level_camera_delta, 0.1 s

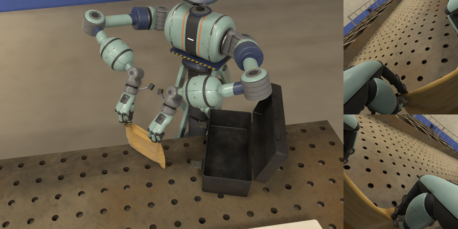R -229 1009 972, -1 100 -2, -55 -2 -84, 0, tips 14 39 124, 23 45 124, 6 50 126, -10 43 56. L -97 1011 869, -1 100 0, 65 1 76, 0, tips 19 -49 120, 26 -58 126, 4 -42 120, -10 -43 56. Camera 1212, -3 71 71, 100 4 0

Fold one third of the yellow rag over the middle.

R478518477500500500501t505531485i495488494m499484490r500499501 L479518477500500500500t500482490i495519492m501503498r500501501
